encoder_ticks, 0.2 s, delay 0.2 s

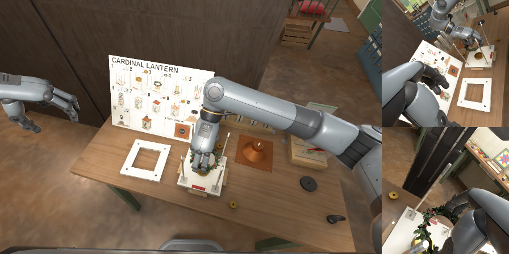R joints 51 42 -57 109 103 -94 -83, 398 -43 975, -1 -1 -100, -91 40 0, 78, tips 17 0 124, 28 93 125, 6 96 124, -14 42 57. L joints -7 58 37 135 103 -99 -23, 385 331 1168, 0 -1 -100, -50 86 0, 64, tips 17 -6 124, 27 -87 125, 6 -87 125, -13 -40 67. Torso joints 749. Base. Head 1 53. Camera 124 1 1496, 60 1 -80, 2 -100 0
2631,2528,1405,3290,3225,978,1103,78,17,0,124,28,93,125,6,96,124,-14,42,57,1974,2705,2466,3579,3216,925,1782,64,17,-6,124,27,-87,125,6,-87,125,-13,-40,67,749,0,0,2048,2059,2649

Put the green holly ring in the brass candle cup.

2583,2491,1349,3224,3144,1028,1032,63,18,21,124,27,82,126,6,86,124,-13,42,57,1971,2703,2469,3580,3216,924,1780,64,17,-7,124,27,-87,125,6,-87,125,-13,-41,66,750,0,0,2048,2059,2649
